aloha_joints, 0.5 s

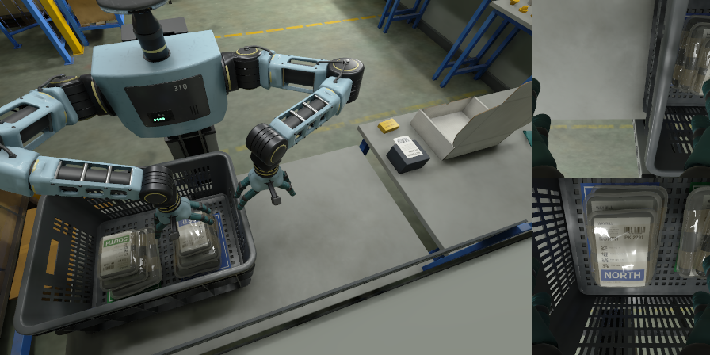R joints 113 26 -118 115 -78 66 -7, 386 -57 266, 1 1 -100, -2 -100 -1, 112, tips 19 -76 125, 19 76 125, -19 76 125, -19 -76 125. L joints 103 56 -95 120 -80 92 -27, 403 187 346, -1 0 -100, -1 -100 0, 112, tips 18 76 125, 19 -76 125, -19 -75 125, -19 76 125. Torso joints 776. Base. Camera 722 80 966, -51 17 -84, 30 95 2
[1.803, 0.977, -1.651, 2.093, -1.396, 1.603, -0.463, 1.00, 0.018, 0.076, 0.125, 0.019, -0.076, 0.125, -0.019, -0.075, 0.125, -0.019, 0.076, 0.125, 1.980, 0.450, -2.060, 2.011, -1.354, 1.144, -0.129, 1.00, 0.019, -0.076, 0.125, 0.019, 0.076, 0.125, -0.019, 0.076, 0.125, -0.019, -0.076, 0.125, 0.776, 0.000, 0.000, 0.000]

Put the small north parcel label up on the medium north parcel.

[1.802, 0.977, -1.651, 2.092, -1.396, 1.603, -0.464, 1.00, 0.018, 0.076, 0.125, 0.019, -0.076, 0.125, -0.019, -0.075, 0.125, -0.019, 0.077, 0.125, 2.069, 0.489, -1.957, 2.002, -1.219, 1.273, -0.181, 1.00, 0.019, -0.076, 0.124, 0.019, 0.076, 0.125, -0.019, 0.077, 0.125, -0.019, -0.076, 0.125, 0.776, 0.000, 0.000, 0.000]
